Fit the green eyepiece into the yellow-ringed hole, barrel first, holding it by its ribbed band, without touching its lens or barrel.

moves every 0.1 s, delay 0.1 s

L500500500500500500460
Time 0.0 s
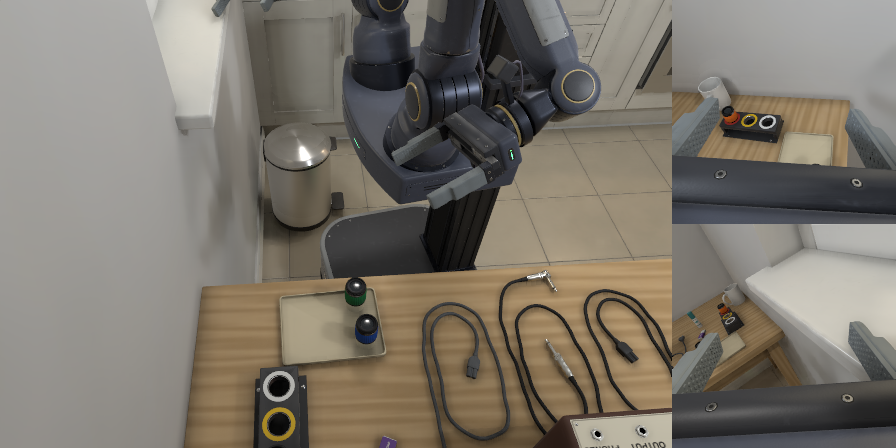C550 R452625494467521408412528538110e524561571 L524622372413533464472526592110e545555448

L499509500502500497460
L497523501505500493460
R501499500 L495538502507500490460
L496548503509500487472
L497552503511501485500
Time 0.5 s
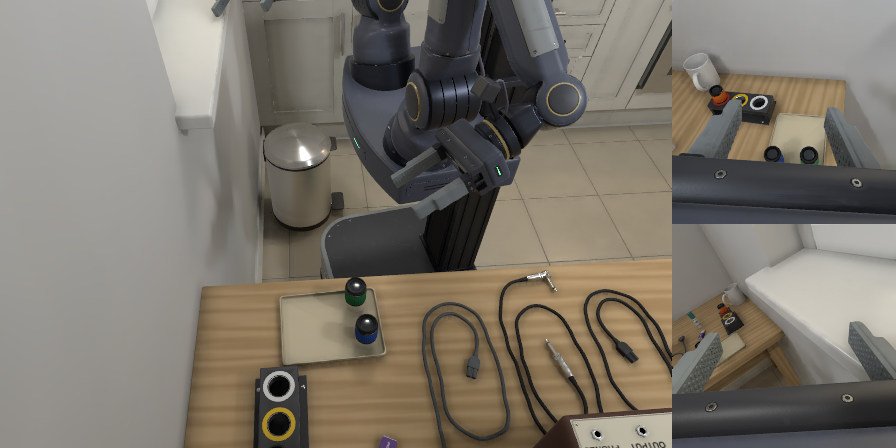C550 R452625494467521408412528538110e523561571 L523634373417545467475522594064e546555445

L498552503511501485500
L497553504511500484500
L497552503510500484500
L495551503510500484500
L494551502511500484500
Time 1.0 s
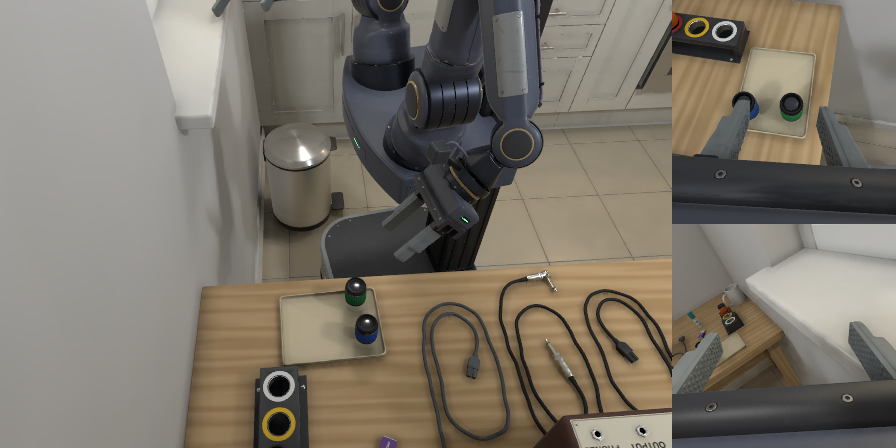C550 R452625494467521408412528538110e524561571 L521661374433571479480510598058e550556433

L492544501510500486500
L491535500508500489500
L493522500505500493500
L497508500
hold
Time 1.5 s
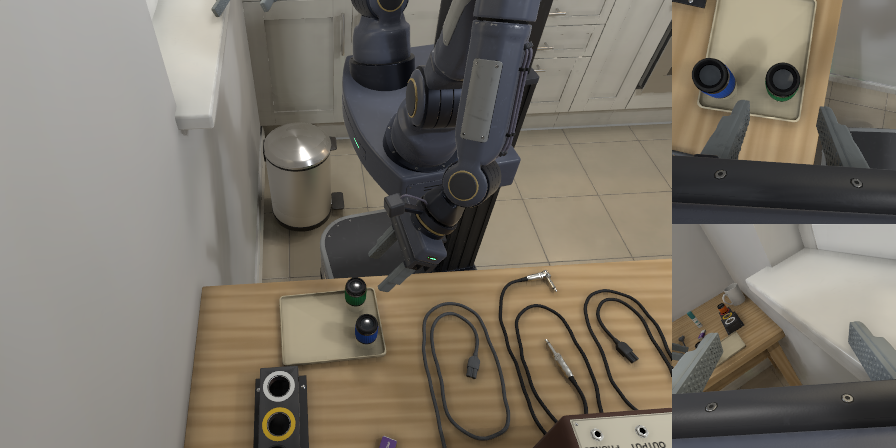C550 R452625493467521408412528538110e524561571 L517680374448585490481499598058e554560415

hold
hold
hold
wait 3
L493510498500500499500
L485520496
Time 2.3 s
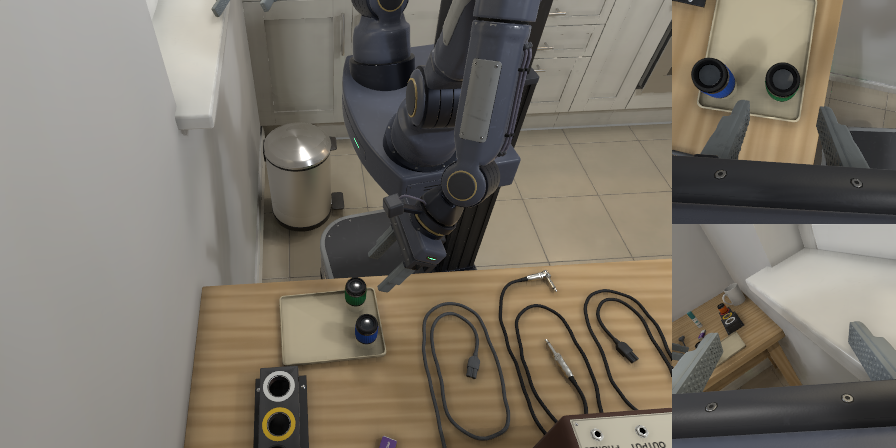C550 R452625494467521408412528538110e524561571 L517680374448585490481500598058e554560415

L482526495
L484525496e505518466
L488521498
L492513499
L496506499499500500500
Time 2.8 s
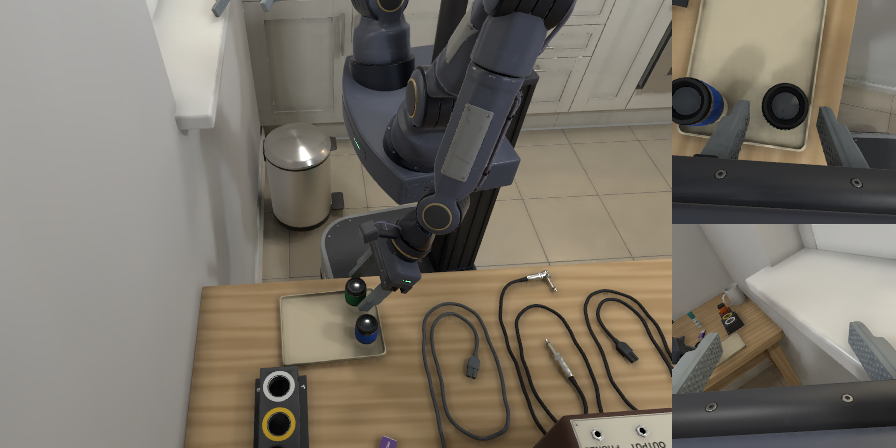C550 R452625493467521408412529538110e524561572 L508692372449585491481500598058e556568399

hold
hold
L501499501500500500468
hold
hold
hold
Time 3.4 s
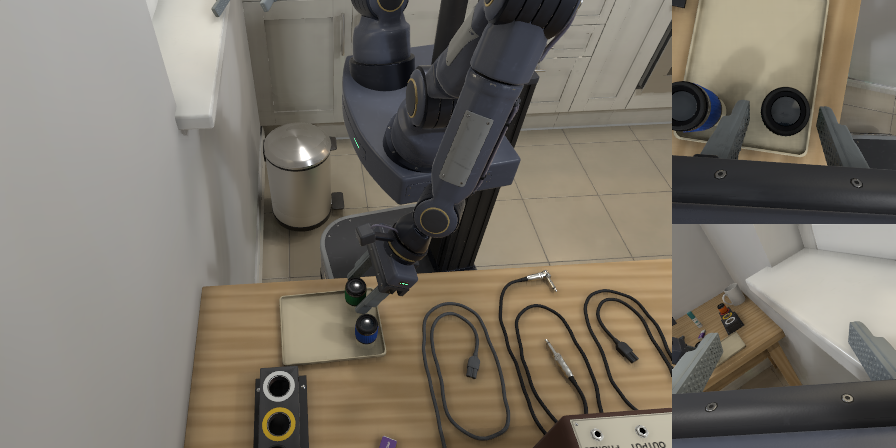C550 R452625493467521408412528538110e524561572 L508693372449585490481500598058e556569397

hold
hold
hold
hold
L500488500
L499476498500499500500
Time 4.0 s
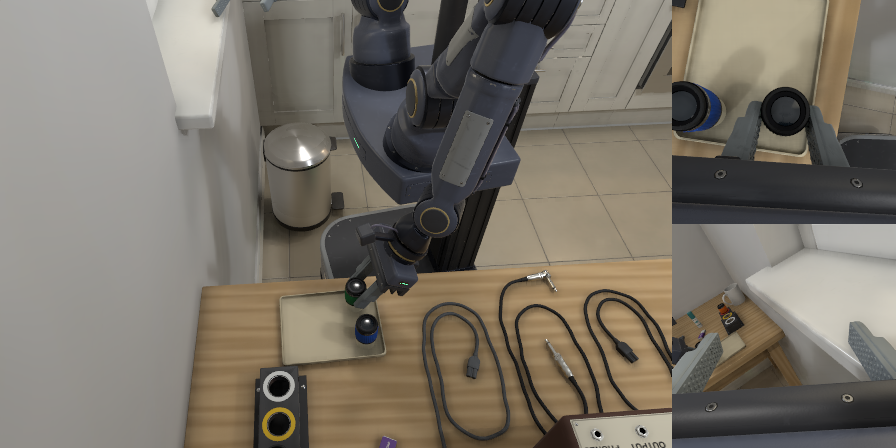C550 R452625493467521408412528538110e524561572 L508693372449585490481500598037e556569397

L495463492500496500500
L491457484500492500500
L485461471500489500500
L480472460500488500500
L476484453500487501500
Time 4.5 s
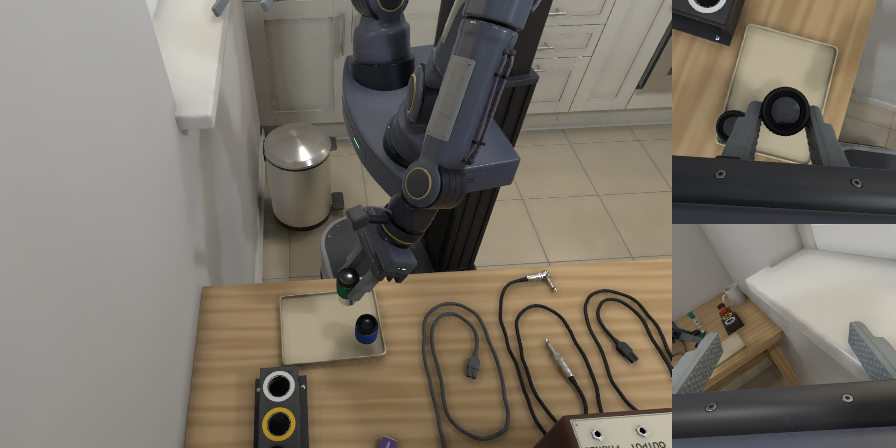C550 R452625494467521408412528538110e524561572 L503675363451585484470500595037e554561412

L475491452500487501500
L475495451500487500500
L475498451499487500500
L475501452499487500500
L475505452500487501500
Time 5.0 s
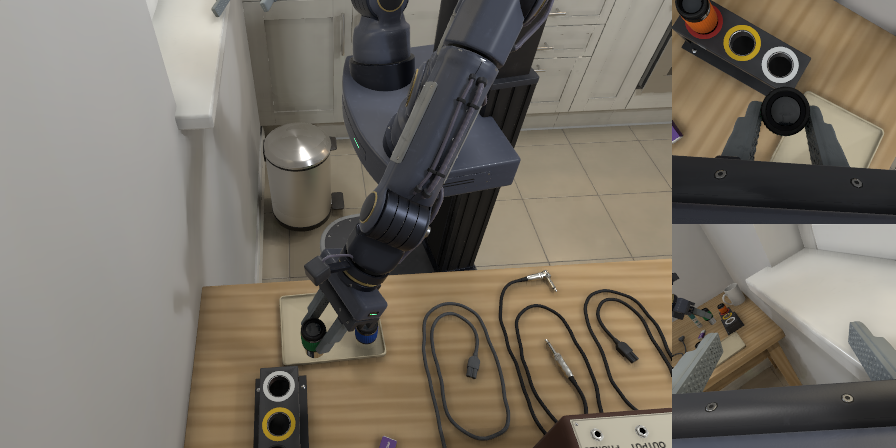C550 R452625493467521408412528538110e524561572 L490672338455585474449500586037e550567401

L476510453500487501500
L479516457499488500500
L484519468499492500500
L490519481499495500500
L497512492
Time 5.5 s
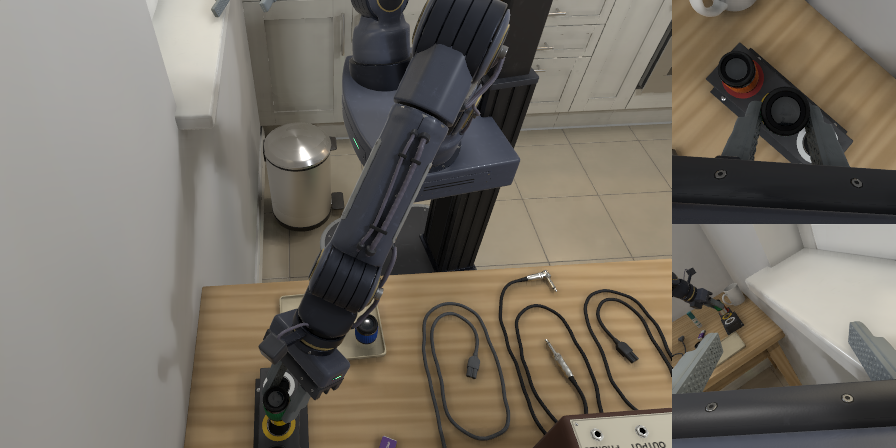C550 R451626493467521408412529538110e524561572 L478679316461585466434500576037e535577387

hold
hold
hold
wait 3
L502500502
L502501503
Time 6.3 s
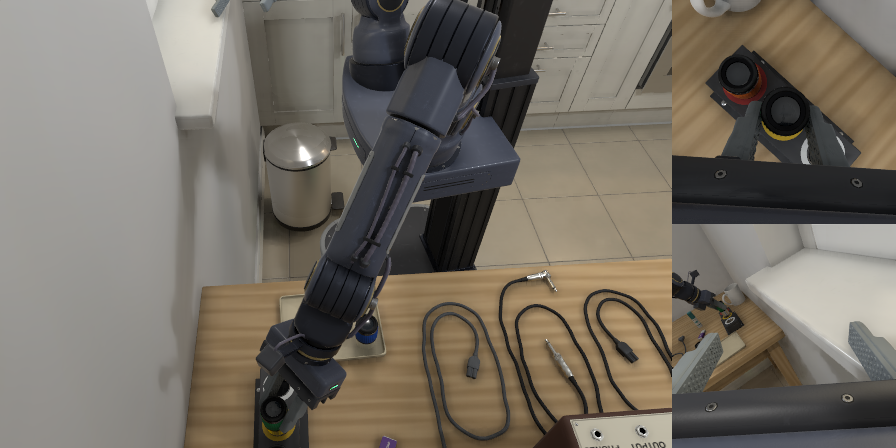C550 R452626493467521408412528538110e524561572 L478681315461585465433501575037e533580385

L502501503
L501501503
L501502502
L500502501
L501502501
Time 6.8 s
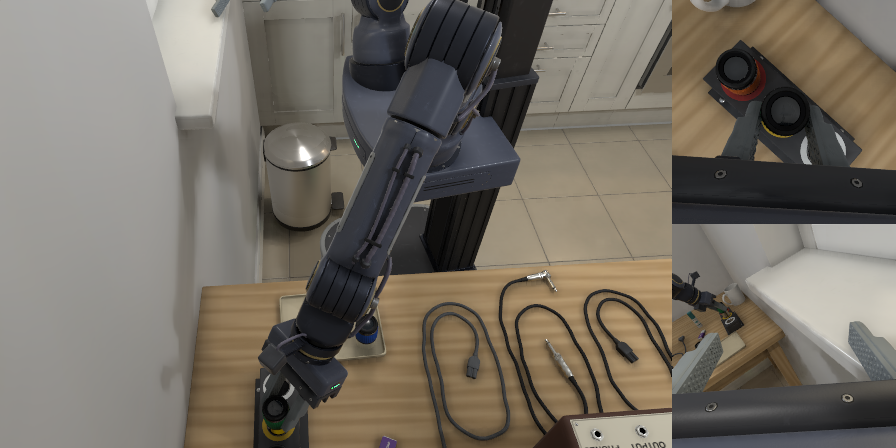C550 R452625493467521408412528538110e524561572 L478683316461585465433501575037e533580385

L501502501
L501504501
L501505500
L501505501
L501505501
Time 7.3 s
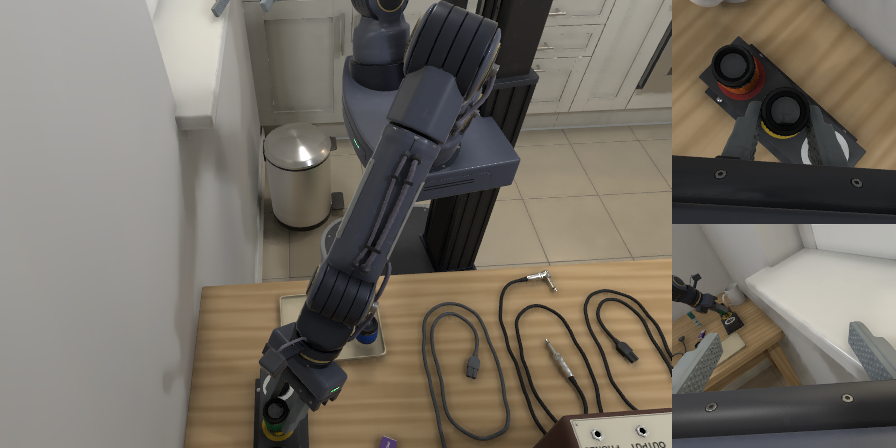C550 R452626493467521408412528538110e524561572 L478685316461585465433500575037e533581384

L501505501
L501504500
L501504501
L501504501
L501504501
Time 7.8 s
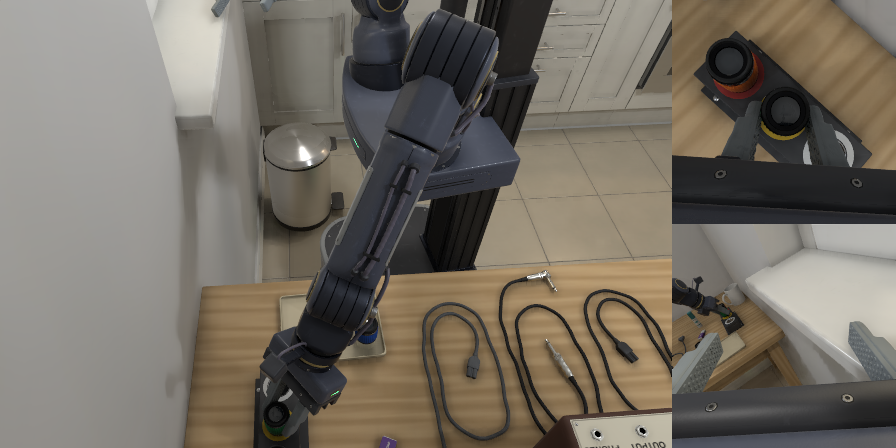C550 R452626493467521408412528538110e524561572 L478688316461585465433500575037e533583382

L501502501
L501501501
hold
hold
L501501501500500500521
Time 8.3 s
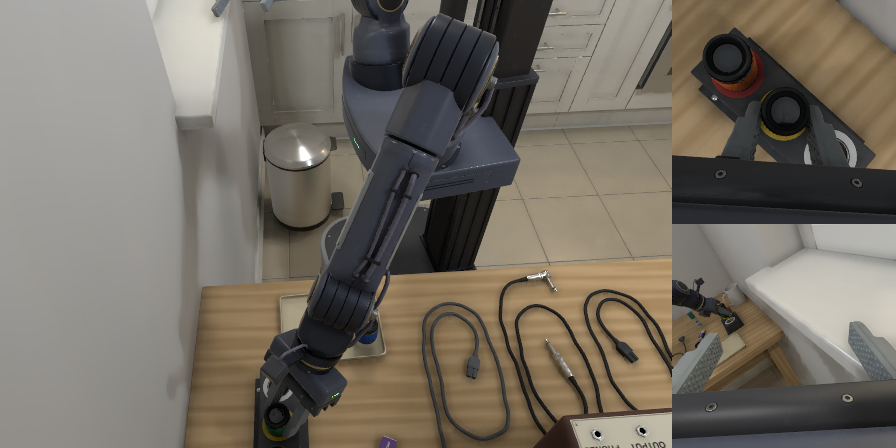C550 R452625493467521408412528538110e524561572 L478690316461585465433500575037e533584381

hold
hold
hold
hold
hold
hold
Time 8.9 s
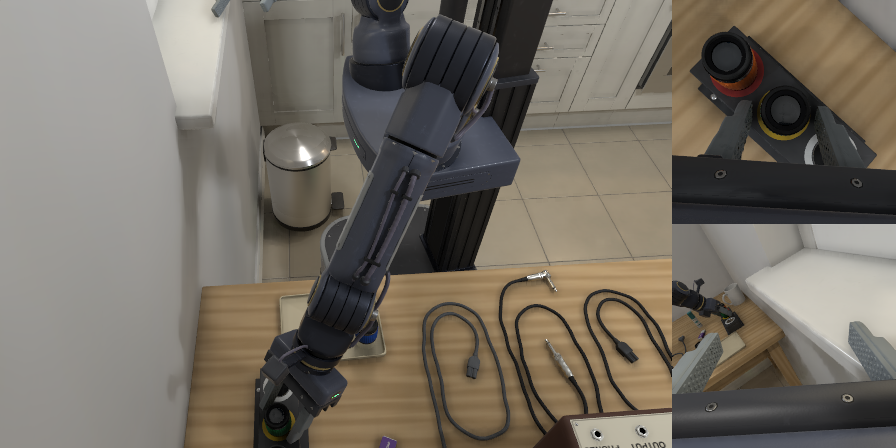C550 R452626493467521408412529538110e524561572 L478690316461585465433500575058e533584381

hold
L501495501
L504484504e508491507
L508472508e512482514
L512463511
L514459513
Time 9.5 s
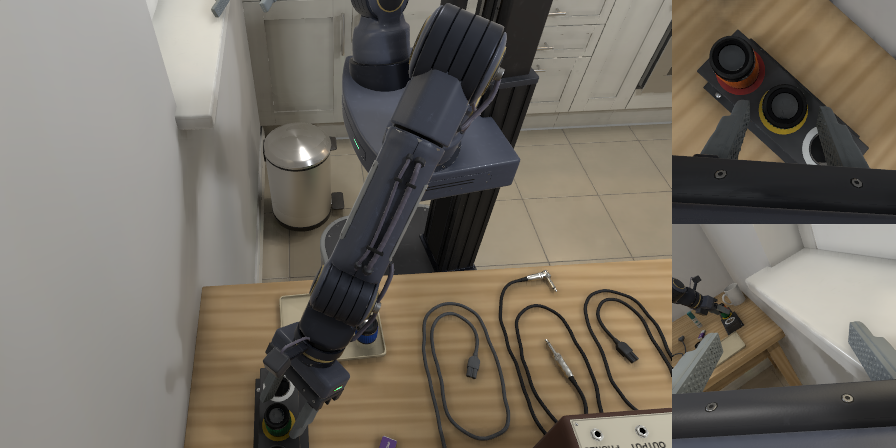C550 R452625493467521408412528538110e524561572 L479685317461585465433500574058e535580384

L516459514
L516461514
L514467513
L511476510
L506487506
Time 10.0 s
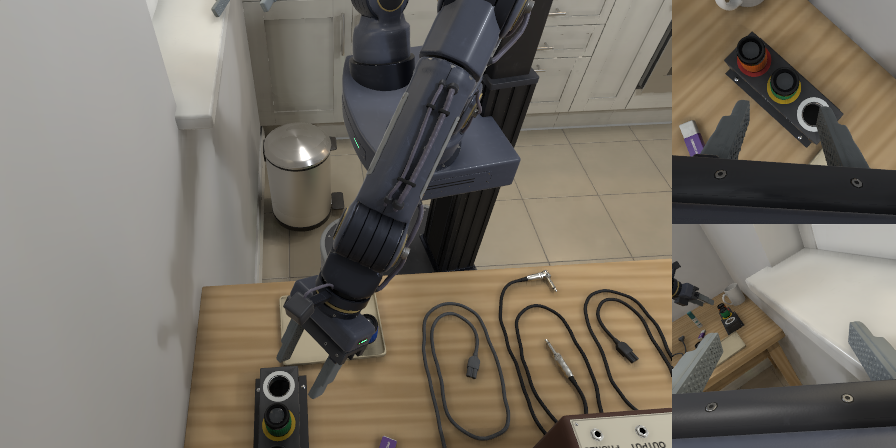C550 R452625493467521408412528538110e524561571 L487665324461585464433501574058e543568398

hold
hold
hold
hold
hold
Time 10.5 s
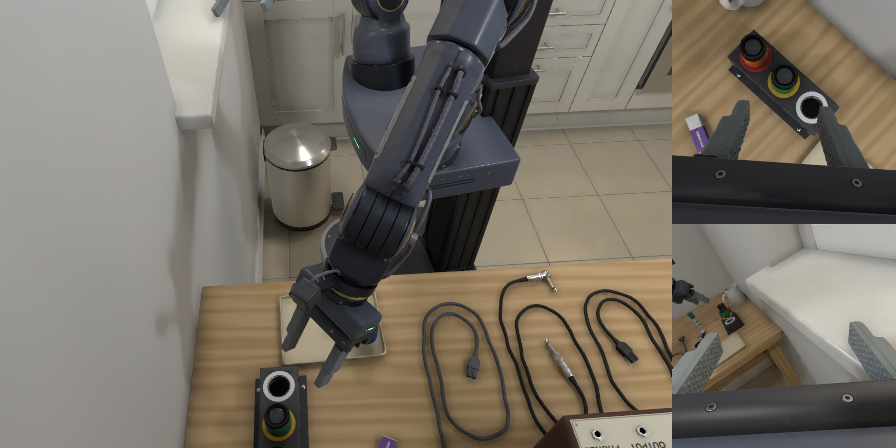C550 R452625493467521408412528538110e524561571 L488662325461585465433500575058e545567400

hold
hold
hold
hold
hold
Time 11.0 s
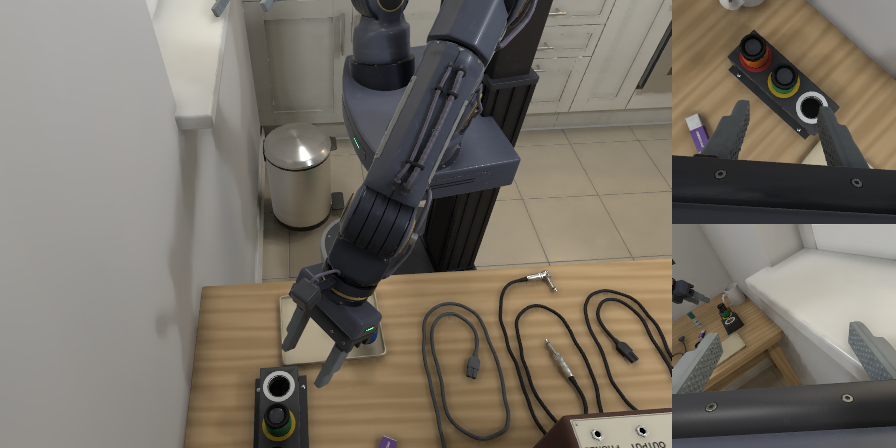C550 R452625493467521408412528538110e524561571 L488662325461585465433500575058e545567400

done
